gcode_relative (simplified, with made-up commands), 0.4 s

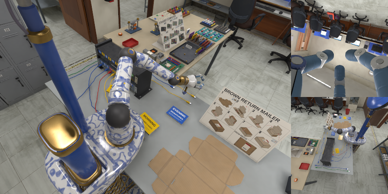R 716 -120 202, 83 -45 -32, 52 83 21, 22, tips 0 -19 146, 17 10 147, -16 10 147. Base. Camera -170 -310 944, 51 38 -77, 67 -73 8

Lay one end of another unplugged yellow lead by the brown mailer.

G91 G1 X-11.9 Y33.4 Z0.8 A-9.4 B2.4 C-1.9 S22.8
